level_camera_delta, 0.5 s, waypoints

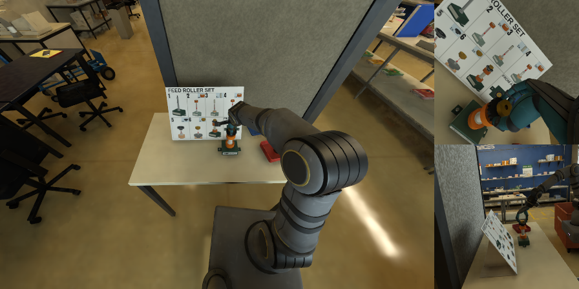R 69 516 492, 0 100 -2, 4 2 100, 34, tips 12 16 104, 20 62 105, 5 63 105. Base. Camera 1510, 0 79 61, 100 0 0

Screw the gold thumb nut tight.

R501498502501388501499t500500500i500500500m500500500 B500500500
